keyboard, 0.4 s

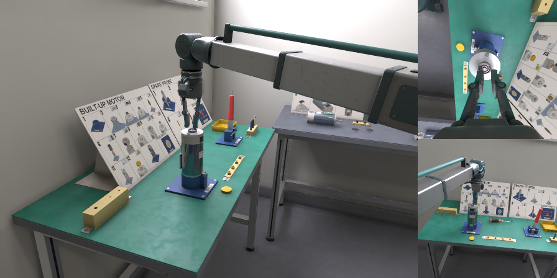R -49 277 890, 0 100 0, -99 0 14, 15. Base. Camera 500, 1 35 94, 100 -2 0

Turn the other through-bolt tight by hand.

> d4 w10 q16
